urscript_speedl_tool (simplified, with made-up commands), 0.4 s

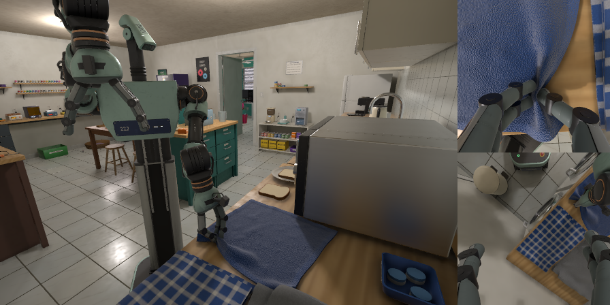R -259 73 466, 0 100 0, 98 0 21, 126, tips 0 -75 146, 12 74 147, -12 74 147. L -48 417 557, 20 98 -8, -67 8 -74, 2, tips 0 13 147, 12 -5 148, -12 -7 147. Camera 1347, -1 29 96, 100 3 0

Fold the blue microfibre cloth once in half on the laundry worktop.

right: speedl(in_tool([0.000, 0.001, 0.001, 0.00, 0.00, 0.00]), a=5)
right: rq_move(0)
right: set_thumb([0.000, 0.000, 0.000])
right: set_index([0.000, 0.000, 0.000])
right: set_middle([0.000, 0.000, 0.000])
left: speedl(in_tool([0.007, -0.013, -0.032, -0.29, 0.02, -0.03]), a=5)
left: rq_move(255)
left: set_thumb([0.000, -0.027, -0.009])
left: set_index([0.000, 0.010, -0.006])
left: set_middle([0.000, 0.008, -0.006])
